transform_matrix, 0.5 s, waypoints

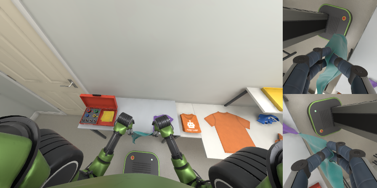R 299 -84 234, -37 14 -92, -92 12 38, 0, tips 0 -4 146, 12 3 147, -12 3 147. L 297 103 235, -36 -15 -92, 91 15 -38, 0, tips 0 4 146, 12 -5 148, -12 -3 147. Base. Camera 105 6 1036, 59 5 -81, 8 -100 0
right matrix: -0.164 -0.916 -0.366 0.299 -0.983 0.122 0.135 -0.084 -0.080 0.382 -0.921 0.234; gripper: 0.000; thumb: 0.000 -0.004 0.146; index: 0.012 0.003 0.147; middle: -0.012 0.003 0.147
left matrix: -0.195 0.913 -0.359 0.297 0.978 0.151 -0.147 0.103 -0.080 -0.380 -0.922 0.235; gripper: 0.000; thumb: 0.000 0.004 0.146; index: 0.012 -0.005 0.148; middle: -0.012 -0.003 0.147
base: 0.000 0.000 0.000

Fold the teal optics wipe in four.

right matrix: -0.158 -0.933 -0.323 0.303 -0.983 0.120 0.137 -0.077 -0.090 0.339 -0.936 0.197; thumb: 0.000 0.017 0.133; index: 0.012 -0.016 0.138; middle: -0.012 -0.015 0.138
left matrix: -0.192 0.930 -0.314 0.300 0.978 0.153 -0.144 0.119 -0.086 -0.335 -0.938 0.197; thumb: 0.000 -0.020 0.132; index: 0.012 0.016 0.137; middle: -0.012 0.014 0.137
